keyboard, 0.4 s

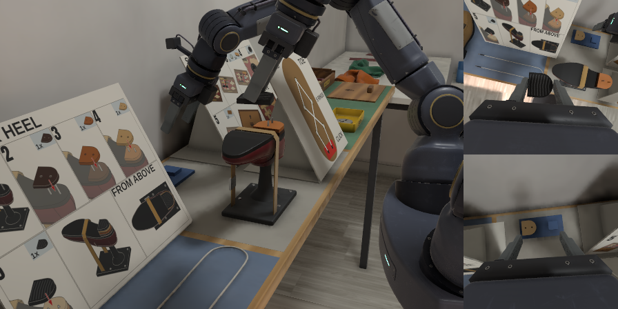R -118 326 1088, -43 88 20, 42 0 91, 78. L 39 182 786, -43 90 11, 26 0 97, 52. Camera 479, 0 35 94, 100 0 0

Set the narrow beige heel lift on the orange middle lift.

R> a37 f67 s23 i1 q1 L> x10
